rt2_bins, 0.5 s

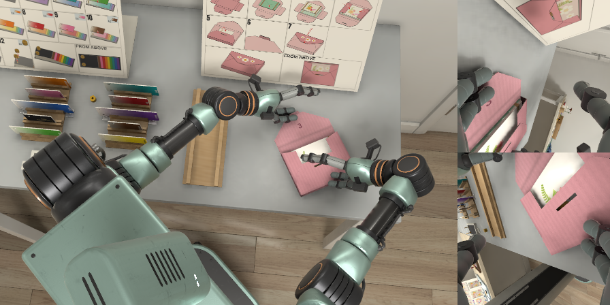R 512 21 78, -35 64 -68, 33 -59 -73, 107, tips 0 -63 145, 12 61 147, -12 61 147. L 602 178 61, 78 -44 -45, 44 -14 89, 89, tips 0 54 146, 12 -53 147, -12 -52 147. Base. Camera 112 -83 1308, 20 22 -95, 75 -67 0

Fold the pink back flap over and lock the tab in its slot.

0 128 128 128 128 128 128 26 128 128 128 128 128 128 128 128 128 125 119 128 141 124 128 74 128 128 128 128 128 127 128 128 128 128 128 128
